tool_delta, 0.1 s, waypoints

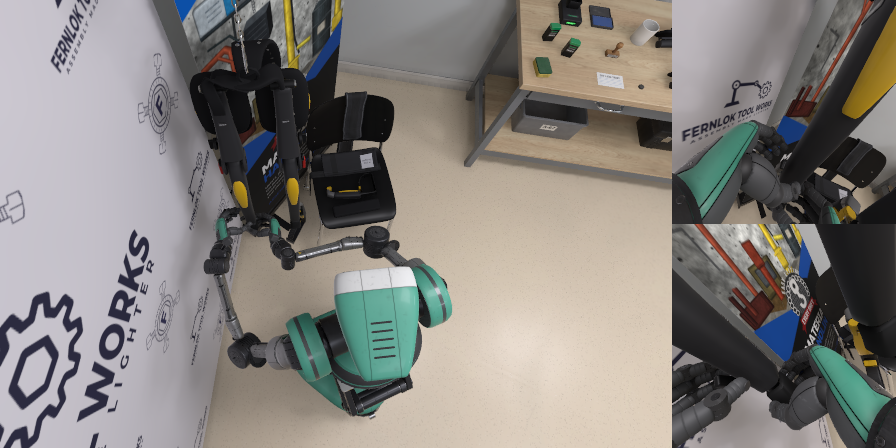R -208 1460 541, -89 36 29, 36 15 92, 37, tips 15 22 124, 21 72 125, 4 74 125, -12 74 121, -28 70 109. L -234 1378 531, 62 50 61, 68 4 -73, 49, tips 15 -15 125, 21 -78 125, 4 -79 125, -12 -79 122, -28 -81 110. Base. Camera 2409, 7 93 35, 100 -7 0

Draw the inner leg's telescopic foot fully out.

R486502505499500501485t501529490i499483496m500489497r500496499l500500500 L492496503492490509501t500501499i500500500m500500500r500500500l500500500 B499500500
